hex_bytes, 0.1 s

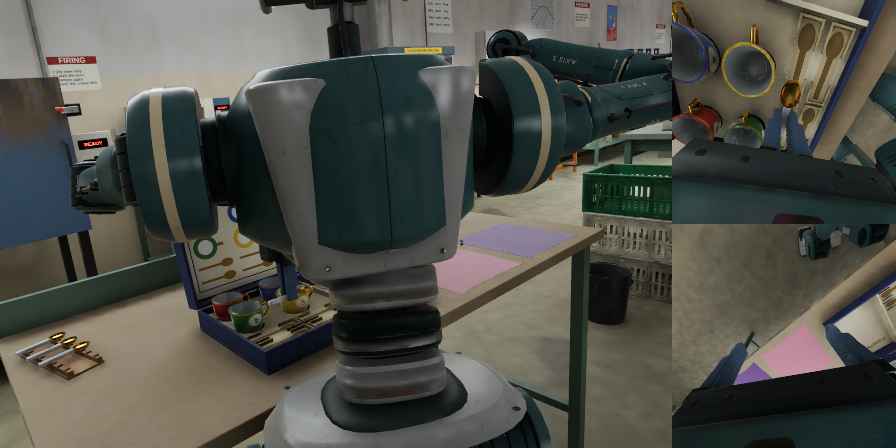R 323 141 949, 0 100 0, -98 0 -20, 110. L -126 353 902, 0 100 0, 64 0 -77, 9. Base. Camera 449, -2 24 97, 100 10 0

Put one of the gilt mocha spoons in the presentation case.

8008008008008008000008C3816810800800800F42800800800
